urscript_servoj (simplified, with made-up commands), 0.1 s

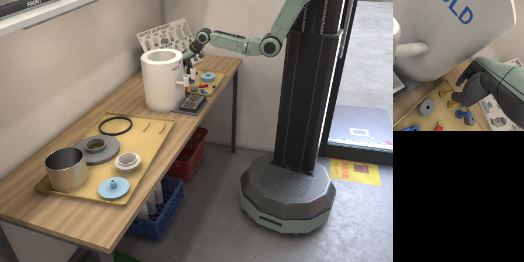R joints 80 16 83 2 -60 -18, 204 -606 895, -15 -9 -99, 42 -91 2, 9, tips 19 36 148, 21 76 150, 8 53 90, -13 48 80. Torso joints 772. Base. Camera 1676 371 1683, -71 -44 -55, -50 86 -4
servoj([1.3899, 0.2764, 1.4544, 0.0274, -1.0493, -0.3184])
rq_move(235)
set_thumb([0.019, 0.036, 0.148])
set_index([0.021, 0.076, 0.150])
set_middle([0.008, 0.053, 0.090])
set_ring([-0.013, 0.048, 0.080])
set_torso([0.772])
set_base([0.000, 0.000, 0.0000])

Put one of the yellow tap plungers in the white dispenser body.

servoj([1.3863, 0.2703, 1.4260, 0.0206, -1.0136, -0.3085])
rq_move(236)
set_middle([0.007, 0.052, 0.089])
set_base([0.000, 0.000, 0.0002])
